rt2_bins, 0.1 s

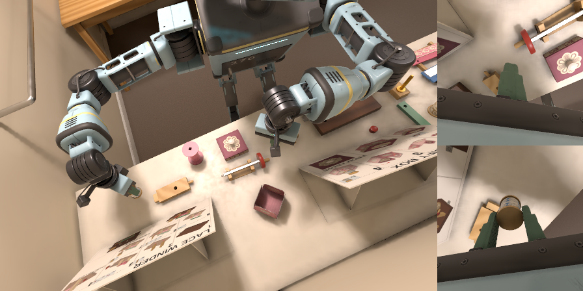R 490 -531 110, 1 0 -100, -61 -80 -1, 38. L 474 -44 132, 0 0 -100, -58 -81 0, 0. Base. Camera 766 -182 798, -45 -4 -89, 21 97 -15

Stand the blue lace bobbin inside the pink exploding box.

0 133 147 136 128 128 136 185 128 128 128 128 128 128 255 128 128 128
